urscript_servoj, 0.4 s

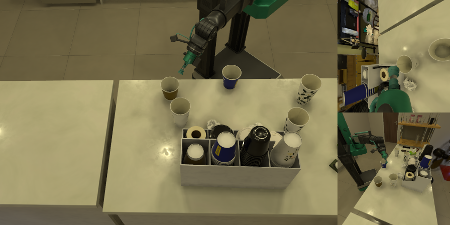R joints 76 103 92 146 -11 -56 -117, 228 -820 288, 3 -74 -67, -68 47 -55, 40. Torso joints 649. Camera 826 -1383 1337, -40 33 -85, 69 72 -5
servoj([1.3199, 1.8062, 0.092, 0.146, -0.1940, -0.9856, -2.0490])
rq_move(0)
set_torso([0.649])

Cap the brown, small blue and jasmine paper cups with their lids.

servoj([1.2302, 1.8158, 0.116, 0.168, -0.0572, -1.2108, -1.8978])
